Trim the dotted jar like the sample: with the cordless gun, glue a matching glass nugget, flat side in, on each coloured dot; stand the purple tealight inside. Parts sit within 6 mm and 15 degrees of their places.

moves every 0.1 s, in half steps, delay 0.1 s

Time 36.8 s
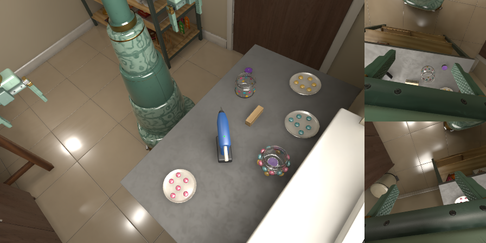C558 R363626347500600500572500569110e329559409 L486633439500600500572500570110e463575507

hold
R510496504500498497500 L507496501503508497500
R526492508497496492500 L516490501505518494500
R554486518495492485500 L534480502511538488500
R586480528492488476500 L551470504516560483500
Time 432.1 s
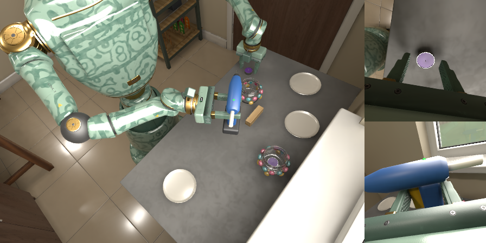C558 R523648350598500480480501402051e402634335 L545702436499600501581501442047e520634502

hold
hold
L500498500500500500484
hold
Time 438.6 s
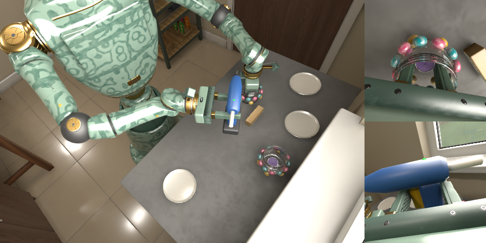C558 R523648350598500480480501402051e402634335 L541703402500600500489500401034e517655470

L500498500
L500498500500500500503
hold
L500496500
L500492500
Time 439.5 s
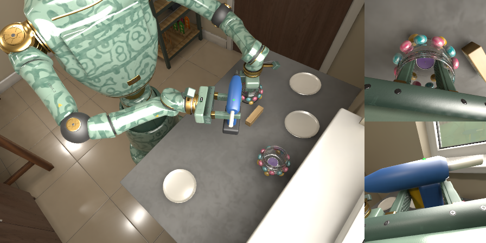C558 R523648350598500480480501402051e402634335 L541701402500600500489500401037e518653471

L498488499
hold
L499498502
hold
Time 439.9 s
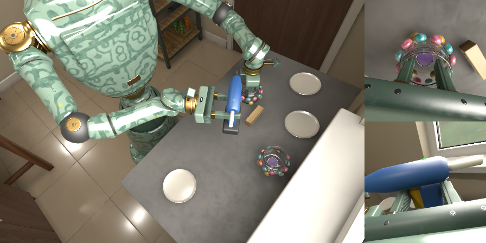C558 R523648350598500480480501402051e402634335 L541698402500600500489500401037e519652471

hold
L500494500500500500494
L500488500
L499480502
L499472502
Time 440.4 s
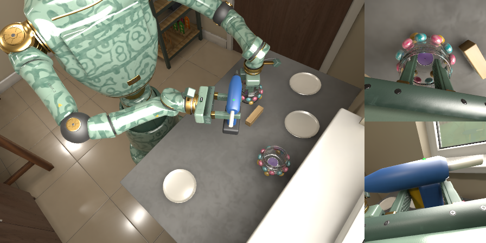C558 R523648350598500480480501402051e402634335 L541697402500600500489500401031e520652471

L499460502
L500450500
L500438500
L499430502e526462501
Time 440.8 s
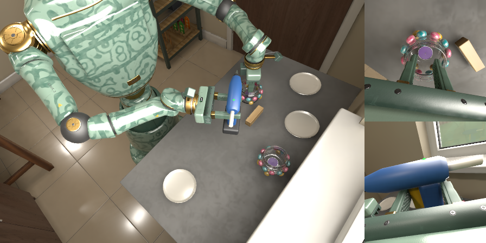C558 R523648350598500480480501402051e402634335 L541690402500600500489500401031e523647471

L499428502500500500500e524460500
L498434499
L500450500
L499468502
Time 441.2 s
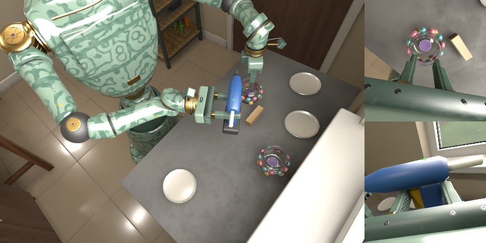C558 R523648350598500480480501402051e402634335 L541675402501600500489500401031e529639471

L499484502
hold
hold
hold
R491500496500498500500 L504492508500500500540
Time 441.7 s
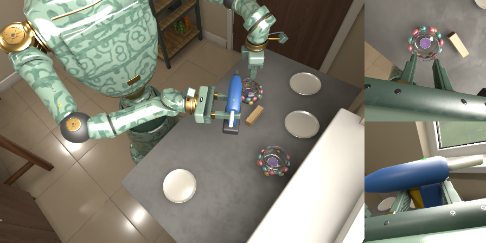C558 R523648350598500480480501402051e402634335 L541671402500600500489500401031e530636471

R479504488500494500500 L511480520500500500540
R464506478498490499500 L520464535500500500540
R455510474499486497500 L528454548500500500540
R452522467499484497500 L532448556500500500532
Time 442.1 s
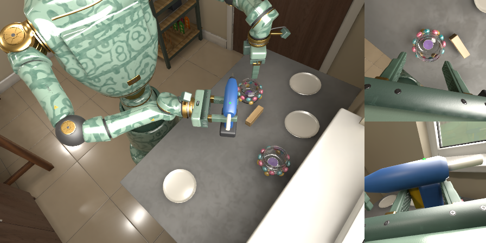C558 R519649347599500484484500401051e398634332 L544667406500600500489500401078e531632475

R458532466499484497500 L532450556
R474546475499486497500 L525462544e501472534
R492558483500490500500 L517476529500500500500
R511568491500494500500e510540531 L508488513
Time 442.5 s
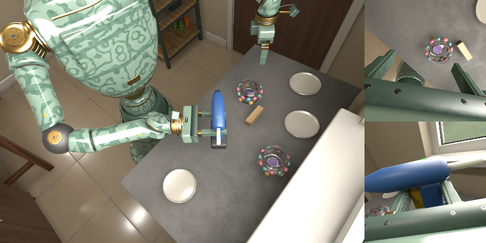C558 R511656341600498496496500400051e387640330 L550657417500600500489500401110e532623484

R522568496
R523566501498498499500
R521556502
R513546502
